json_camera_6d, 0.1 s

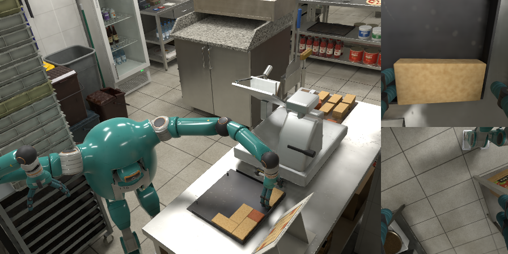R -574 295 1350, 12 82 56, 88 -35 33, 126, tips 0 -75 146, 12 74 147, -12 74 147. L 379 312 1523, 21 74 63, 66 -59 47, 115, tips 0 67 145, 12 -66 146, -12 -66 147. Base. Camera 1190, -12 -82 -56
{"right": {"position": [-0.574, 0.295, 1.350], "rotation": [-0.462, -0.453, 0.762, 0.879, -0.347, 0.327], "gripper": 0.126, "thumb": [0.000, -0.075, 0.146], "index": [0.012, 0.074, 0.147], "middle": [-0.012, 0.074, 0.147]}, "left": {"position": [0.379, 0.312, 1.523], "rotation": [-0.725, -0.317, 0.611, 0.656, -0.588, 0.473], "gripper": 0.115, "thumb": [0.000, 0.067, 0.145], "index": [0.012, -0.066, 0.146], "middle": [-0.012, -0.066, 0.147]}, "base": [0.000, 0.000, 0.000]}

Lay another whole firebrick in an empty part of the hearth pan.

{"right": {"position": [-0.574, 0.295, 1.350], "rotation": [-0.462, -0.453, 0.763, 0.879, -0.347, 0.327], "gripper": 0.126, "thumb": [0.000, -0.075, 0.146], "index": [0.012, 0.074, 0.147], "middle": [-0.012, 0.074, 0.147]}, "left": {"position": [0.382, 0.309, 1.526], "rotation": [-0.725, -0.316, 0.611, 0.655, -0.589, 0.473], "gripper": 0.114, "thumb": [0.000, 0.067, 0.145], "index": [0.012, -0.065, 0.147], "middle": [-0.012, -0.065, 0.147]}, "base": [0.000, 0.000, 0.000]}
